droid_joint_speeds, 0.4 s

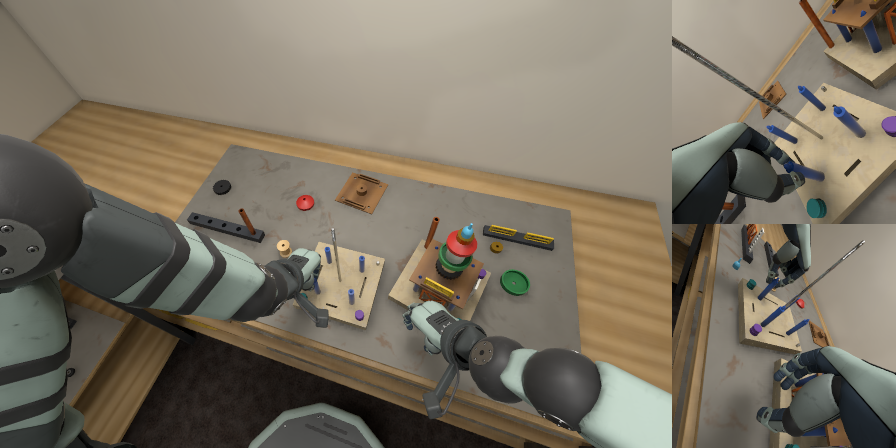R joints 130 55 45 139 35 13 -61, 390 -144 92, 0 0 -100, 71 71 0, 32, tips 13 17 105, 20 62 105, 5 62 105, -8 34 55. L joints 147 -9 30 132 27 19 28, 430 78 91, 0 0 -100, -100 0 0, 1, tips 14 -30 104, 13 -49 105, 5 -38 54, -8 -36 48. Torso joints 680. Base. Camera 219 -87 675, 50 23 -83, 32 -94 -7

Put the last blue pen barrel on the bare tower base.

[0.00, 0.00, 0.00, 0.00, 0.00, 0.00, 0.00, 0.60, 0.000, 0.000, 0.000, 0.000, 0.000, 0.000, 0.000, 0.000, 0.000, 0.000, 0.000, 0.000, -0.02, -0.01, 0.00, -0.01, 0.00, 0.01, 0.01, 0.97, -0.001, 0.020, 0.005, -0.003, -0.019, 0.005, 0.000, 0.000, 0.000, 0.000, 0.000, 0.000, 0.000, 0.000, 0.000, 0.000]
